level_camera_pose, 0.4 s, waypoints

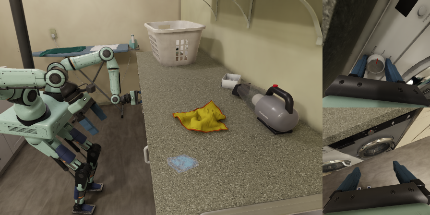R -265 421 678, 50 87 -3, -6 0 -100, 94. L -112 586 1272, 99 -1 11, 5 93 -37, 51. Camera 1365, -2 47 88, 100 4 0
R434605419550587497494500400094 L472646568599499511505593463051

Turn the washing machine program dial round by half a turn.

R433605420550587497494500400094 L472646571599500513492580559041
